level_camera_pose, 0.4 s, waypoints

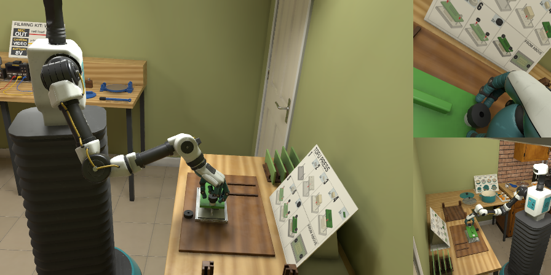R 66 703 1026, 0 100 -1, 98 0 -20, 43, tips 15 18 124, 24 76 125, 6 76 125, -10 41 65, -22 39 58. Base. Camera 816, 3 42 91, 100 -6 0
R516676507500600499598500480043t500500500i500500500m500500500r500500500l500500500 B500500500

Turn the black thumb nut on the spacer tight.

R516676507500600500582500558043r500499501l500500501
